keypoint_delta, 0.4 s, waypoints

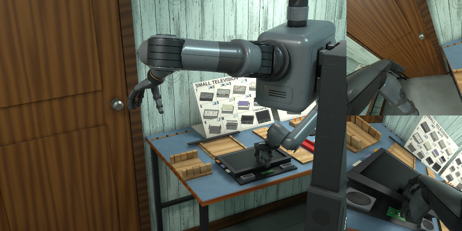R 347 932 1597, 3 100 -4, -20 4 98, 2, tips 15 36 107, 25 63 110, 6 45 64, -14 43 57. L -124 582 1464, -1 100 -1, 81 0 -59, 96, tips 17 13 122, 29 -106 123, 6 -107 125, -18 -107 121. Base. Camera 968, -2 39 92, 100 5 0

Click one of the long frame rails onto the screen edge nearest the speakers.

R502500501500500496499500505t500499500i500501500m500500500r500500500 L500500500 B500500500
